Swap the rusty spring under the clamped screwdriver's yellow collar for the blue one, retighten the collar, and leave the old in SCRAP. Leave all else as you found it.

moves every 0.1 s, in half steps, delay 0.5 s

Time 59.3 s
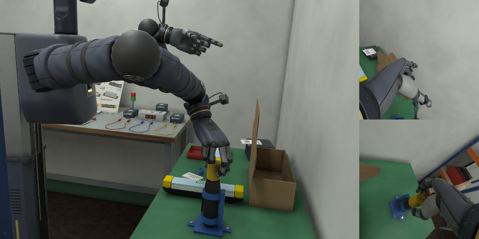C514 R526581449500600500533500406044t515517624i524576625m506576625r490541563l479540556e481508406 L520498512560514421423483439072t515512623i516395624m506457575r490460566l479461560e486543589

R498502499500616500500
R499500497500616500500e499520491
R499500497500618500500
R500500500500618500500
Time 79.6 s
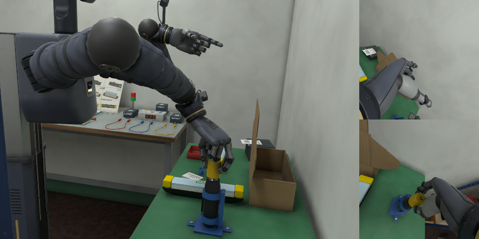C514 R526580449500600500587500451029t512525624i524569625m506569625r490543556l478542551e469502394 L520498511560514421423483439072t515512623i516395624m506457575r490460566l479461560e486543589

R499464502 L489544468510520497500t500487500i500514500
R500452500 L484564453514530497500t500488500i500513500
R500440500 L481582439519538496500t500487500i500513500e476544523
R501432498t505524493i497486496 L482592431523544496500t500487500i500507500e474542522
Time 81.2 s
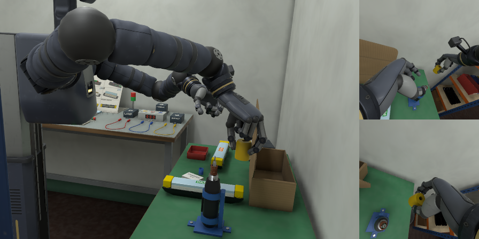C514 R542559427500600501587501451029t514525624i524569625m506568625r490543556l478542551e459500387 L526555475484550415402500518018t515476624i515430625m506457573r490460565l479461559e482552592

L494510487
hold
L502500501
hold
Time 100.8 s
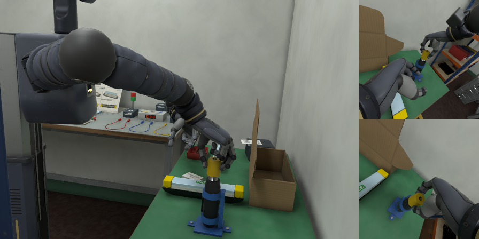C514 R526580449500600500599500489029t515524624i523568625m508568625r490543556l478542551e460508385 L502578484465558426409500542024t515480624i515426626m506457574r490460566l479461559e477543608

R499504502500512500500
R497504501500526500500
R497504501499546502500
R499504502499568502500
R499504502499592502500
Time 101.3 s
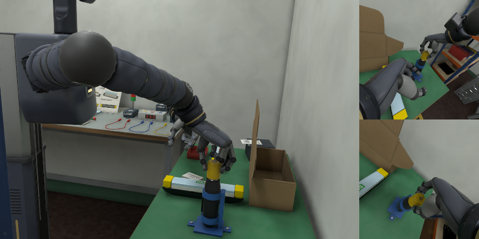C514 R526581449500600500599500489029t514524624i523568625m508568625r490543556l478542551e460509385 L502578484465558426409500543024t515480624i515426626m506457574r490460566l479461559e477543608

R500504500500610500500t505524493i498486496m499490497e577496577
R500504500500620500500
R500504500499622502500e562504578
R500504500499620502500e552496576
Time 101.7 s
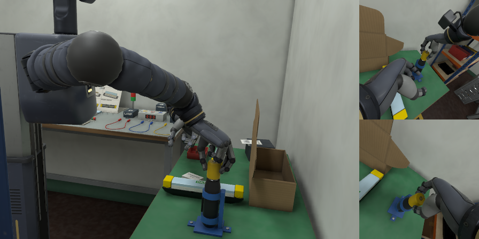C514 R526581449500600500593500464029t513524624i523568625m508568625r490543556l478542551e467508391 L502578484465558426409500542024t515480624i515426626m506457574r490460566l479461559e477543608

R500504500499620502500e540486569
R500504500499622502500e529484558
R500502500499622502500t506525493e522500543
R500502500500620500500
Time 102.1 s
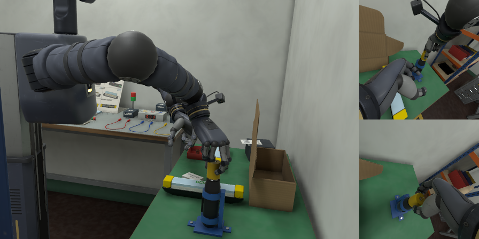C514 R526581449501600501549500413029t513524624i524568625m507568625r490543556l478542551e478508402 L502578484465558426409500542024t515480624i515426626m506457574r490460566l479461559e477543608

R501502498500620500500
R501504498502620501500e497522486
R501502498502620501500
R499502497500622500500
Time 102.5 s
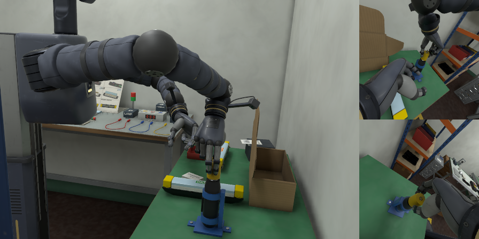C514 R525581449500600500453500412029t514524624i524568625m507568625r490543556l478542551e488506418 L502578484465558426409500542024t515480624i515426626m506457574r490460566l479461559e477543608

R499504497500622500500
R499502497502620501500
R499502497502620501500
R499502497502622501500
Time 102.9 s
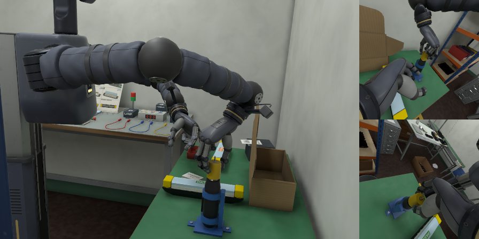C514 R526581449500600500402500480029t515524624i524568625m507568625r490543556l478542551e488511416 L502578484465558426409500542024t515480624i515426626m506457574r490460566l479461559e477543608

R497502497500622500500
R497502497500622500500
R497502497502618501500
R496502499503604499500
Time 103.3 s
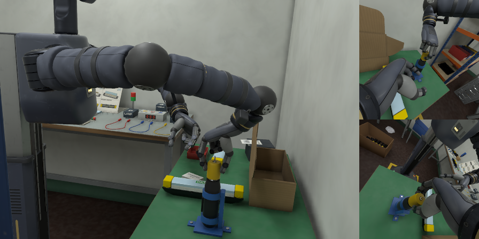C514 R526581449501600500422501563029t515524624i524568625m507568625r490543556l478542551e478513401 L502578484465558426409500542024t515480624i515426626m506457574r490460566l479461559e477543608

R496502499503588499500e448488469
R496502500502568501500e465496480
R497502501502548501500
R497502501500526500500e490502494
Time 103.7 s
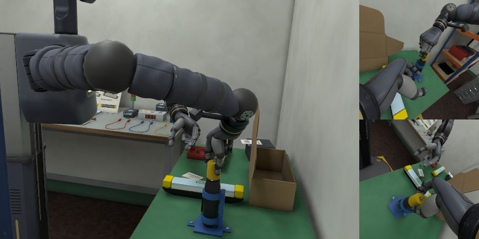C514 R526581449500600499500501600029t515524624i524568625m507568625r490543556l478542551e462511386 L502578484465558426409500543024t515480624i515426626m506457574r490460566l479461559e477543608

hold
hold
hold
Rt503514497i499492498m500495498
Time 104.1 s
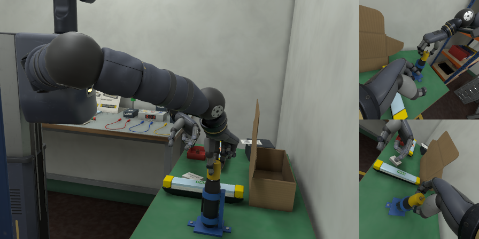C514 R526581449500600500556500583029t514524624i524568625m507568625r490543556l478542551e454509381 L502578484465558426409500543024t515480624i515426626m506457574r490460566l479461559e477543608

R497500501500498500500t500501500i500499500m500499500
R497500501500488500500t500499500i500501500m500501500
R497500501500472500500t500498500i500503500m500503500
R497500501499448502500t500497500i500503500m500504500e521528508
R498500499499426502500t500494500i500506500m500506500r500499502l500499501
R501500498500406500500m500505500r500497503l500498504
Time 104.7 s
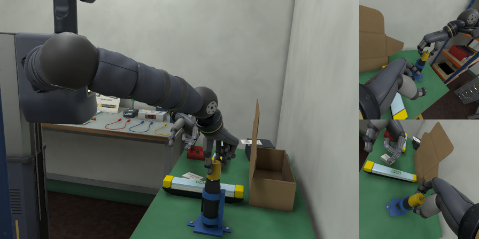C514 R526581449500600500562500579030t514524624i524569625m507568625r490543556l478542551e453510381 L502578484465558426409500543024t515480624i515426626m506457574r490460566l479461559e477543608

R502500501501394498500t501497500i500503500r500497505l501497504
R501500503502386501500r500499506l501499505
R501500503500382500500r500500505
R501500503500382500500r500499503l500500503e580496582
